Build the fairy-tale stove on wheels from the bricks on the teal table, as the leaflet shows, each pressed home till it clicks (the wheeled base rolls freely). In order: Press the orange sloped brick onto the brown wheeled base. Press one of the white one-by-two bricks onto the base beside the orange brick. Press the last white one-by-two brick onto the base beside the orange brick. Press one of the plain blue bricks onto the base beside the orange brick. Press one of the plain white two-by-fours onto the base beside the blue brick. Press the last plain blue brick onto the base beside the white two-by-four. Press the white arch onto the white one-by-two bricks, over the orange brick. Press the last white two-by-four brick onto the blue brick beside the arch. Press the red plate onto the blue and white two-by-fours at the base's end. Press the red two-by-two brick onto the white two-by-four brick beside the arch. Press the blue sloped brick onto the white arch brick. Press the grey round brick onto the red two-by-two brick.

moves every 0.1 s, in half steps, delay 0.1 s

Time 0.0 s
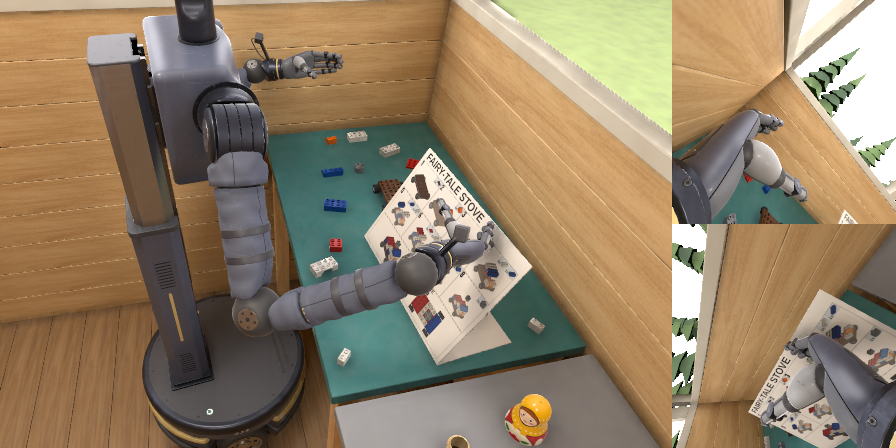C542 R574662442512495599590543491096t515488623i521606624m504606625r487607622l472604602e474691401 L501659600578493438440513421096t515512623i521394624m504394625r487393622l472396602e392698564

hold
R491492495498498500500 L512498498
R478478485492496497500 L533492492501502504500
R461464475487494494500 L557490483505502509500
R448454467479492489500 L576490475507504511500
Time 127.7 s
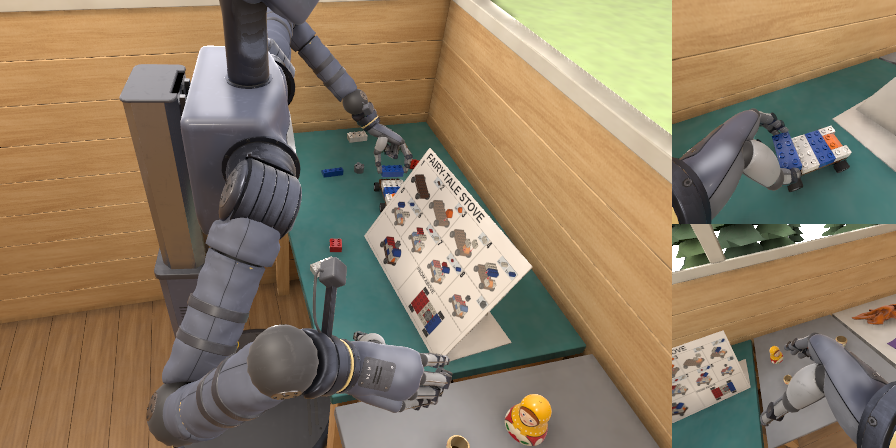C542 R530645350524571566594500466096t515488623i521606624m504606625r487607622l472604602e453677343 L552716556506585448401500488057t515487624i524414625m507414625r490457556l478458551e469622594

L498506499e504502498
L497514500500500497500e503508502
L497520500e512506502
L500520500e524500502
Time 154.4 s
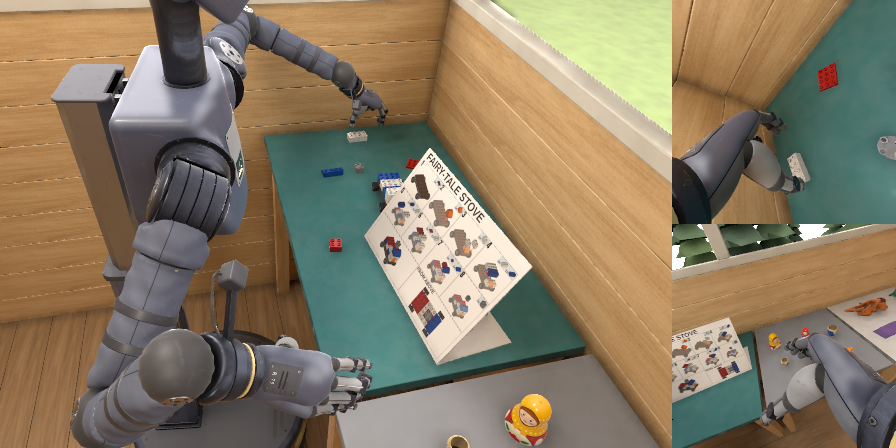C542 R504645347524571566594500466096t515488623i521606624m504606625r487607622l472604602e427677340 L535710611491595528404500471080t515501624i523406625m506406625r490460566l478461559e443628591

L486536553509500502500
L487530538504500501500
L493522522
L496516512
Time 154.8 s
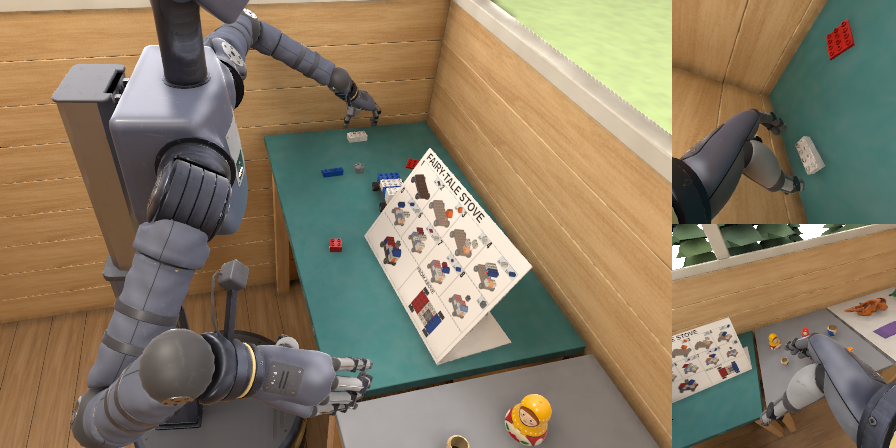C542 R504645347524571566594500466096t515488623i521606624m504606625r487607622l472604602e427677340 L531717623489593535404500472080t515501624i523406625m506406625r490460566l478461559e444631591

L498508506
hold
hold
hold
L503512500502500501500
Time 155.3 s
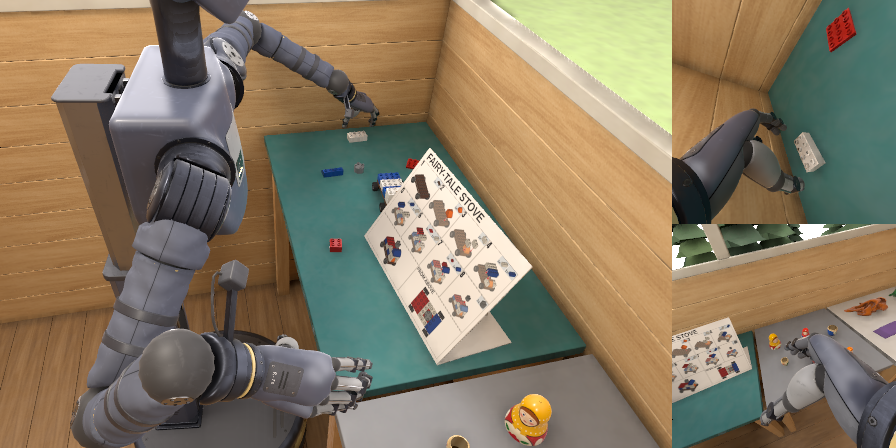C542 R504645347524571566594500466096t515488623i521606624m504606625r487607622l472604602e427677340 L530720625489593535404500472080t515501624i523406625m506406625r490460566l478461559e445632591

L503524500e514508498
L501536498
L503540500501502498500m500501500
L500538500t500494500i500502500m500503500
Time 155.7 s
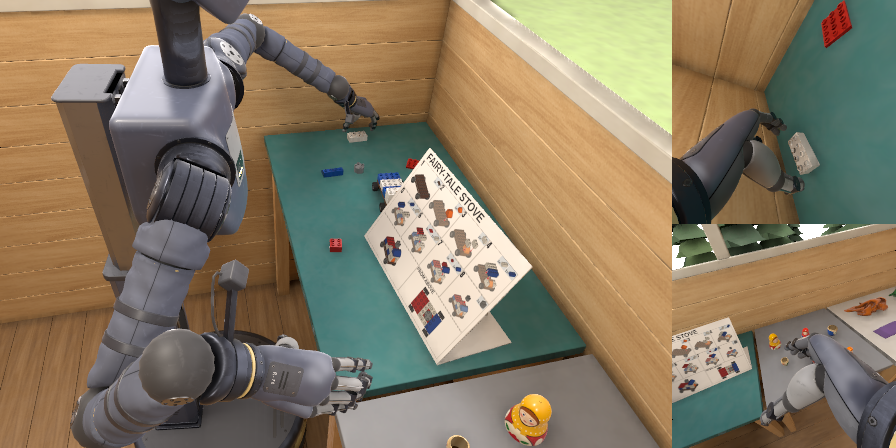C542 R504645347524571566594500466096t515488623i521606624m504606625r487607622l472604602e427677340 L531725625489593536404500472080t515501624i523406625m506406625r490460566l478461559e447634591

L500528500t500497500i500503500m500504500
L500518500t500493500i500504500m500504500
L501510498t500482500i500510501m500510500r500499498l501499498
L500502500t500495500i500502500m500503500r500499500l501500500
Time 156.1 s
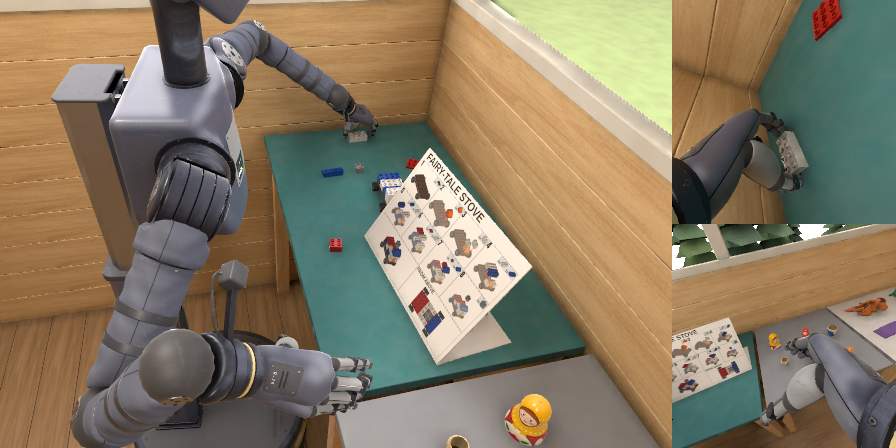C542 R504645347524571566594500466096t515488623i521606624m504606625r487607622l472604602e427677340 L531731625489592537404500472065t515492625i523411626m506412625r490460565l479461559e450637590

Lt500504500i500499500m500498501r500500501
Lt500508499m500496500
Lt500498500i500503500m500504500
Lt500496500m500505500
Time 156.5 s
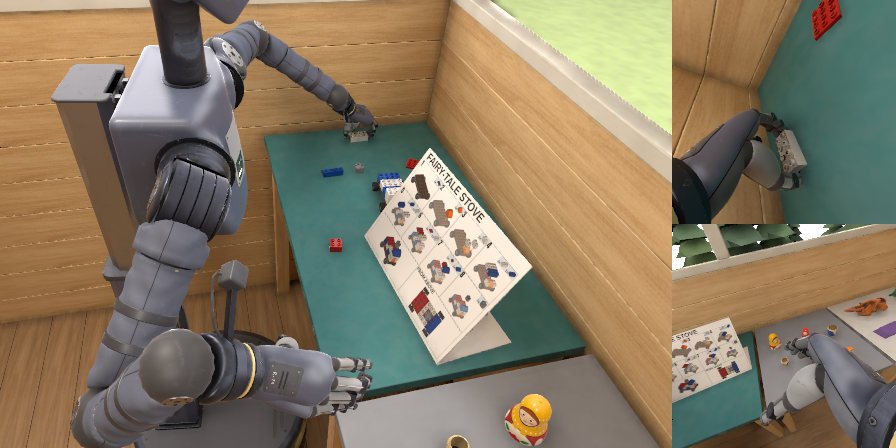C542 R504645347524571566594500466096t515488623i521606624m504606625r487607622l472604602e427677340 L531731625490592537404500472070t515495624i523411626m506410625r490460566l479461559e450637590

Lt500495500m500505500
Lt500496500i500504500m500505500
Lt500501500m500500499
Lt499500500i500499500
Lt500485499i500504500m500506499r500500499l500500499
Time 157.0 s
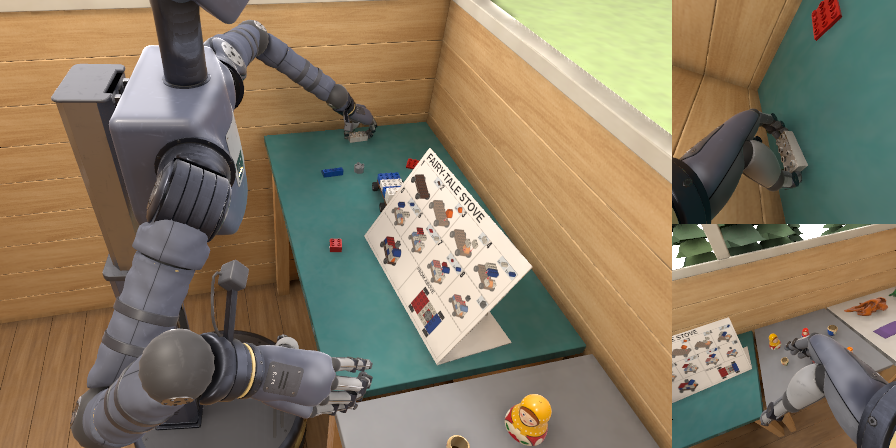C542 R504645347524571566594500466096t515488623i521606624m504606625r487607622l472604602e427677340 L531731625490592537404500472062t515493624i523416626m506416625r490460566l479461559e450637590

Lt502470496i499511499m500514498r500500497l500500497
Lt503462491i499519497m500519496
L500490500t503464492i499519498m499519496r500500497
L500480500t503462490i499520497m499521495r500500497l501499497
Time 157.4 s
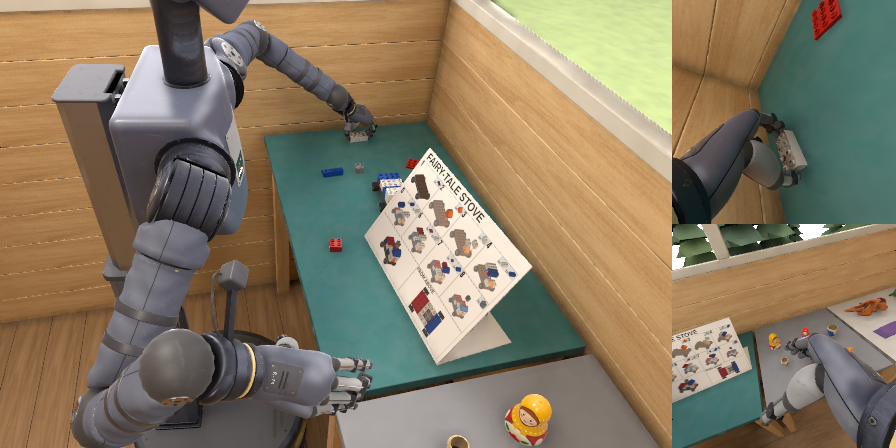C542 R504645347524571566594500466096t515488623i521606624m504606625r487607622l472604602e427677340 L531731625489592537404500472058t515488624i523416625m507416625r490460563l479461557e449637590

L500464500t503463491
L500456497r500500497
L500456500r500500497l500500498
L500466500
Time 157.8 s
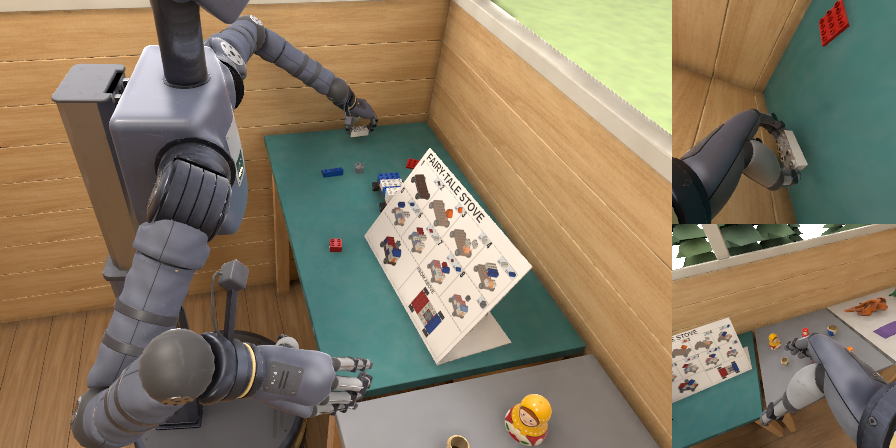C542 R504645347524571566594500466096t515488623i521606624m504606625r487607622l472604602e427677340 L531724625490592537404500472057t515489625i524416625m506417625r490460561l479460554e447634591

L500480500t503462490r500499497l500500498
hold
hold
Lr499499499l500499499
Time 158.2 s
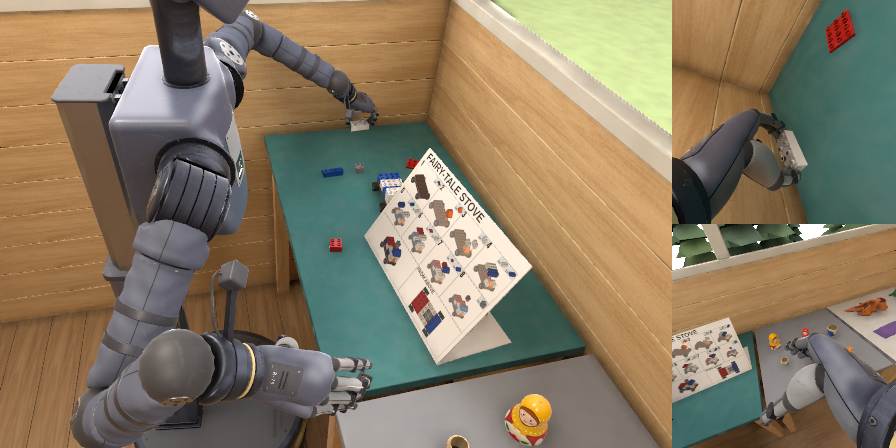C542 R504645347524571566594500466096t515488623i521606624m504606625r487607622l472604602e427677340 L531720625490592537404500472057t515489624i524416625m506417625r490459557l479460552e445632591

L501498498
L505490481
L512480459r500498499l500499499
L520470434500502500500
L523464416
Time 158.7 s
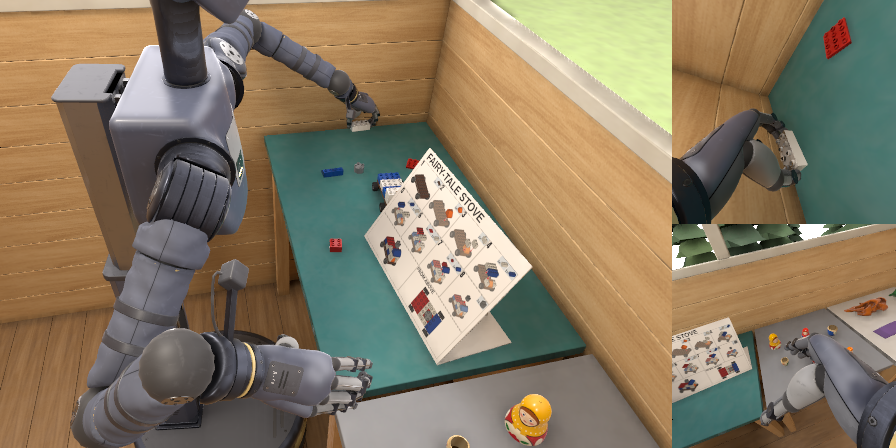C542 R504645348524571566594500466096t515488623i521606624m504606625r487607622l472604602e427677340 L532718621490592537404500472057t515489624i524416625m506417625r490458556l478459551e445631591

L528464404500504500500
L530468398
L529472396502506501500
L529476396502508501500
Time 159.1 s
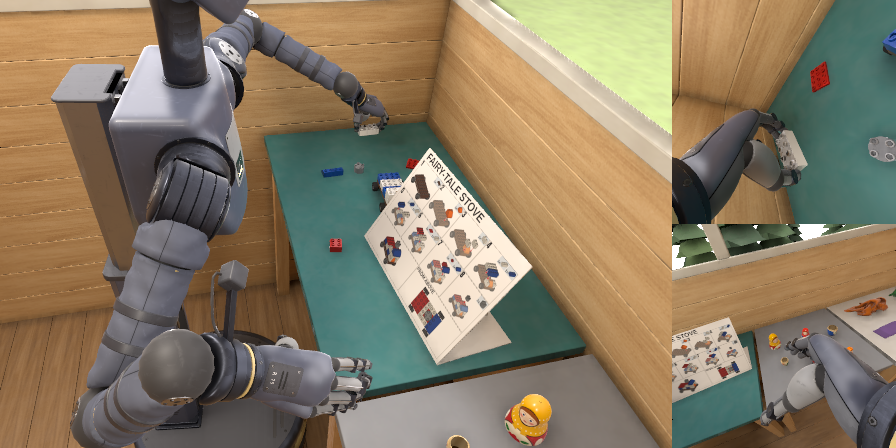C542 R504645347524571566594500466096t515488623i521606624m504606625r487607622l472604602e427677340 L538710601491592537403500475057t515489624i524416625m506417625r490457556l478458550e446631591

L531478394500508500500e538518494
L529482393499506502500e547518492
L529486393500506500500e554528487
L529492393500506500500
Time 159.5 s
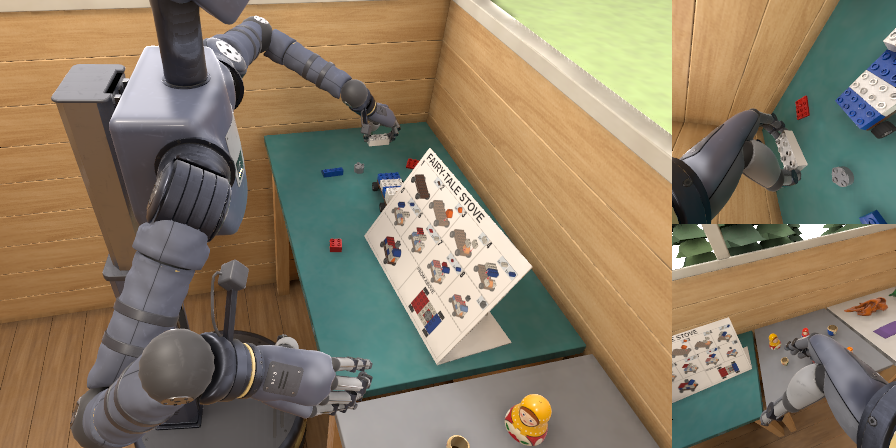C542 R504645347524571566594500466096t515488623i521606624m504606625r487607622l472604602e427677340 L544705579492592538402500480057t516489624i524416625m506417625r490457556l478458550e454635590

L530496391500506500500
L531500394500504500500
L528506404500504500500
L523512416
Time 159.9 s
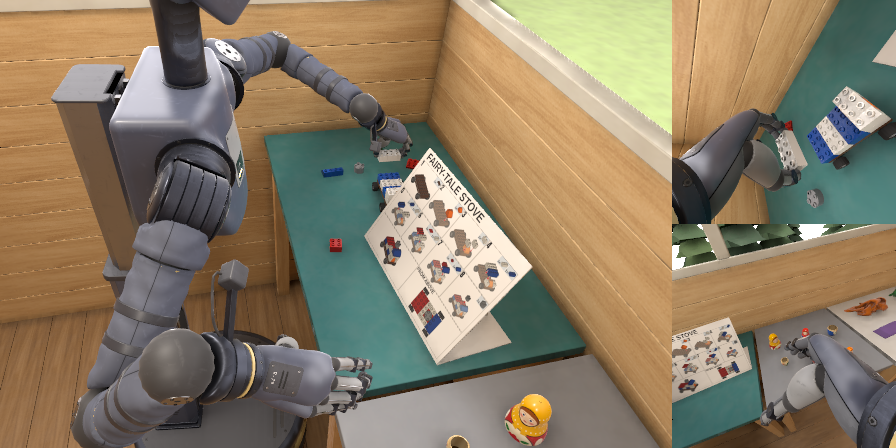C542 R504645347524571566594500466096t515488623i521606624m504606625r487607622l472604602e428677340 L550704556494592539401500484057t516489624i524416625m506417625r490457556l478458550e468644585

L518516435
L513520454e536518475
L507520475
L502518491500502500500
